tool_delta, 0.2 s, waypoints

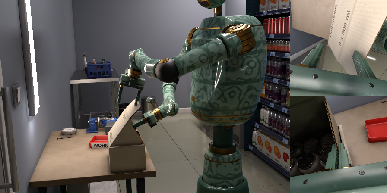R -77 467 1742, -91 40 -11, -10 4 99, 3. L -94 310 1596, -27 96 -4, 95 28 13, 69. Base. Camera 1417, -1 18 98, 100 4 0

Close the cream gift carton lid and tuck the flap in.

R499500500500496500497 L501535546506500500504 B500500500
